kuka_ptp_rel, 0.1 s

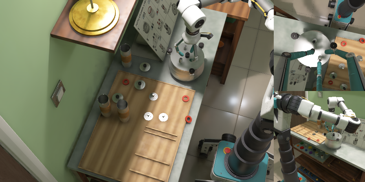R joints 54 60 -50 117 -105 104 159, 417 -249 182, 2 -2 -100, 34 94 -1, 41, tips 0 -27 199, 23 13 199, -24 13 199. Torso joints 443. Base. Camera 292 788 1747, 17 -44 -88, -96 -29 -4

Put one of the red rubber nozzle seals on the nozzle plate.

PTP_REL {A1 2.24, A2 -2.92, A3 -3.40, A4 0.61, A5 0.17, A6 -0.33, A7 -0.13}
GRIP(42.9)
